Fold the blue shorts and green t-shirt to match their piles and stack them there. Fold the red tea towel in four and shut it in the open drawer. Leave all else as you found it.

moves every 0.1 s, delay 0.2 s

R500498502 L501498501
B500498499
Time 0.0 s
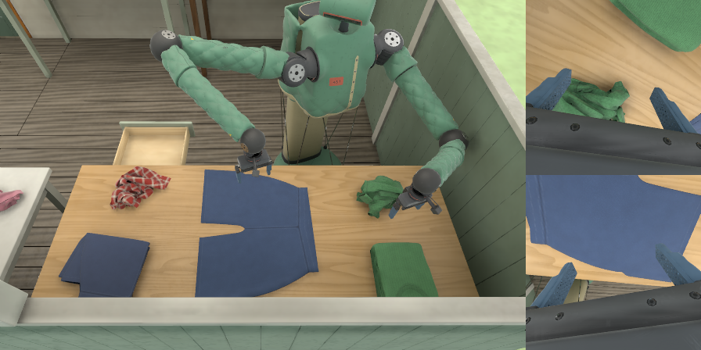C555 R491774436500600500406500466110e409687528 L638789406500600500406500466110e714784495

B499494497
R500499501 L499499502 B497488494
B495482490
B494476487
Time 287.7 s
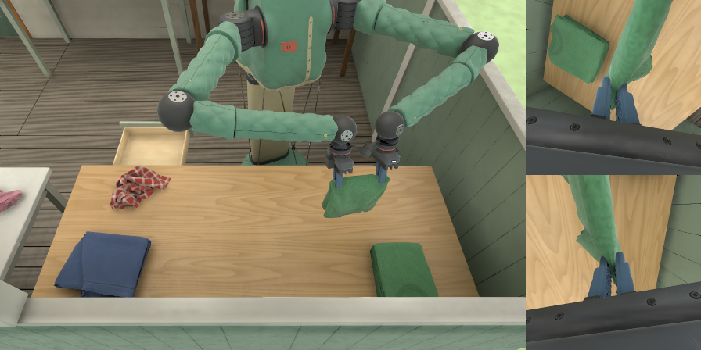C555 R566745405506594466520466408008e438671427 L605745410506594466480535592008e692679516

R519497478496504499500 L519497472496504500500
R519497478497504500500e529503494 L519497473496504500500e496506494
R518497479497504500500e528502495 L519497474496504499500e495505492
R518497478496505499500e528503495 L519497473496505499500e493507491
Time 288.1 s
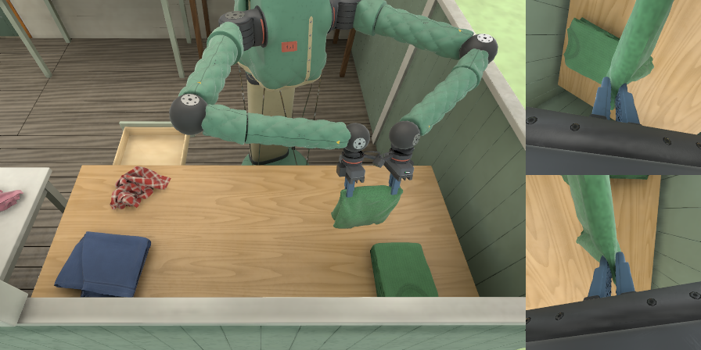C555 R575745395504592462514462409008e448672425 L613745398504592462486538591008e692680516

R518498478496505499500 L518498473497505500500e494509492
R519497477496504499500 L519497473497504500500e493509491
R518497476496504499500 L519497473496504499500e491509488
R518498477497504499500 L519498473496504499500e490509487
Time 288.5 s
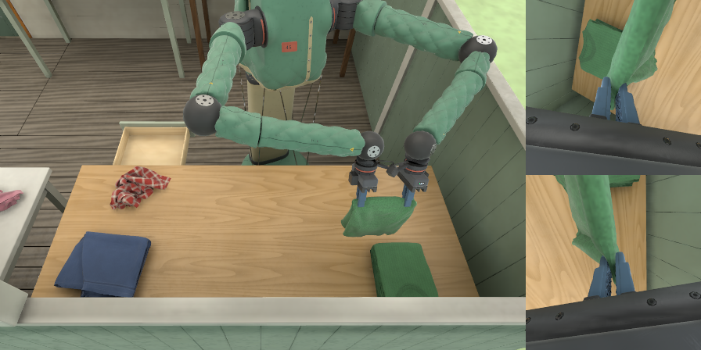C555 R583744385502591458507457410008e457671424 L622744386502591458492542590008e691682514

R519497477497504499500 L519498473496504499500
R519498477496504500500 L519498474496504499500
R520497476496503500500 L520497474496503500500
R522498476496501500500e534507499 L522498474496501500500
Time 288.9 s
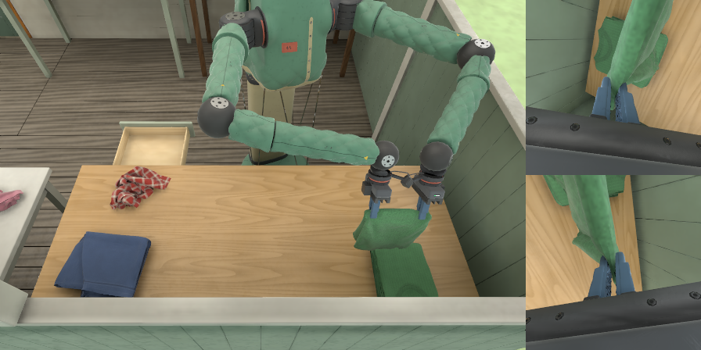C555 R592744375500589454502454411008e468673423 L631744374501589454499546589008e689684512

R525498476495500499500e539508499 L525498474495500500500
R526498476495500499500e541509500 L526498475495500499500
R526499475495500500500 L526499476495500499500
R525499474495500500500 L524499475495499500500
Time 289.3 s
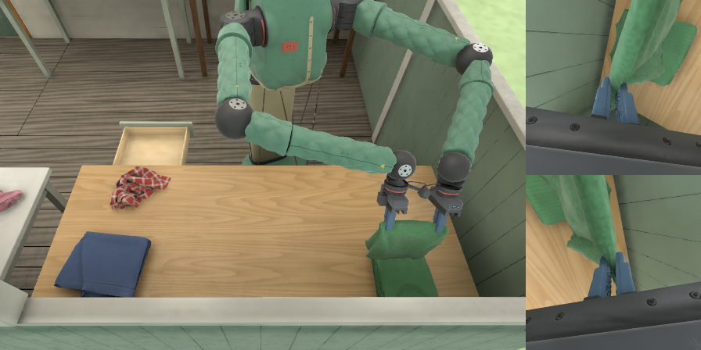C555 R603744364500586449500449414008e480673423 L642744362500586449499551586008e687686510

R521500474496499499500 L521499475496499500500
R517500473496499499500 L517499474496500499500
R510500471495500500500e534513504 L510500472495500499500e476512474
R505500470495500500500e531513504 L504501471495500500500e472512471
